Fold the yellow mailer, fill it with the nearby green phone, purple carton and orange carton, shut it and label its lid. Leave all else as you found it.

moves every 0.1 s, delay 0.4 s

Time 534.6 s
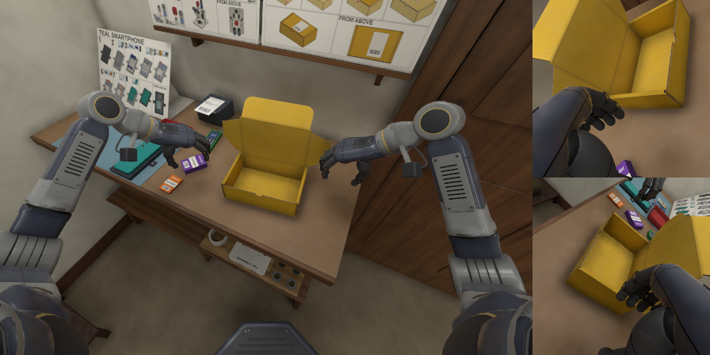C550 R552608342496600504406495535059t515509624i521584625m504584625r487585622l473586609e602604276 L442614364500599515405505470072t515497624i521409625m504409625r488409621l473408608e397591285 E500550

L494502511502504501500
hold
hold
L501500498
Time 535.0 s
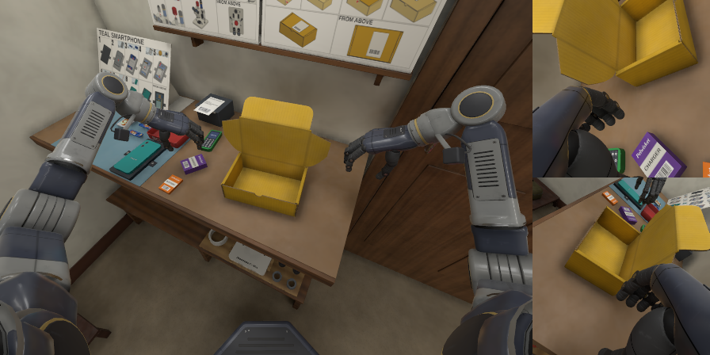C550 R562605343495600502407494535060t515509624i521584626m504584625r487585622l472587609e604601276 L433617382499598519401501489072t515497624i521409625m504409625r488409621l473408608e405581299 E500550

R501501499
hold
hold
R501501499 L502499497
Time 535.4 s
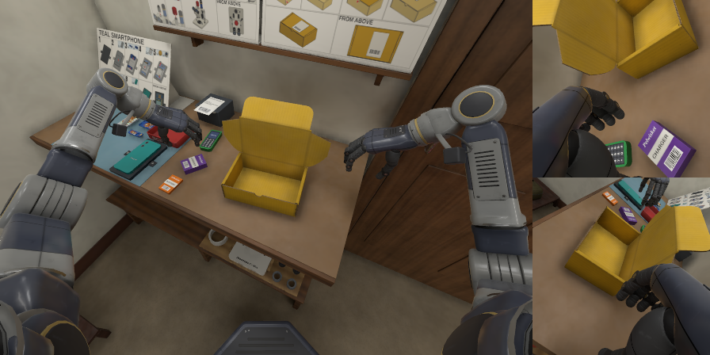C550 R562604343495600502407494535060t515509624i521584626m504584625r487585622l472587609e605601276 L432618384499598520400501491072t515497624i521409625m504409625r488409621l473408608e405581299 E500550

hold
L501499498
hold
hold
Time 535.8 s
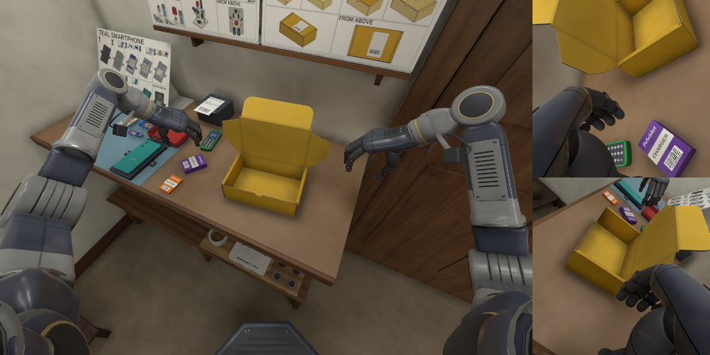C550 R562605343495600502407494535060t515509624i521584626m504584625r487585622l472587609e604601276 L432618384499598520400500491072t515497624i521409625m504409625r488409621l473408608e405581299 E500550

hold
B501506494
B503517483
B506530471
B509542461
B512551453
